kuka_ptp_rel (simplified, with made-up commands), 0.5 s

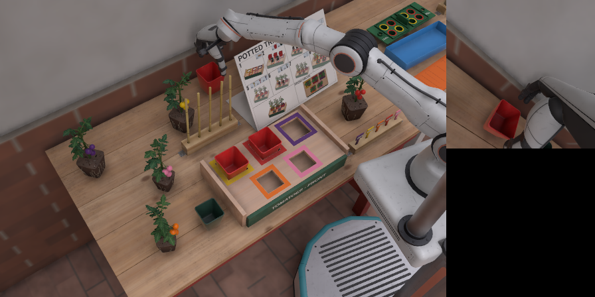R joints -31 66 45 -36 44 19, 823 400 916, 1 -11 -99, 97 23 -2, 108, tips 21 2 177, 34 131 178, 9 131 178, -14 57 94, -30 56 84. Torso joints 595. Base. Camera -357 827 2119, 54 -21 -82, -37 -93 0

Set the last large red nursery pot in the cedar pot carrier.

PTP_REL {A1 0.19, A2 1.60, A3 0.68, A4 0.86, A5 -3.11, A6 0.05}
GRIP(108.1)
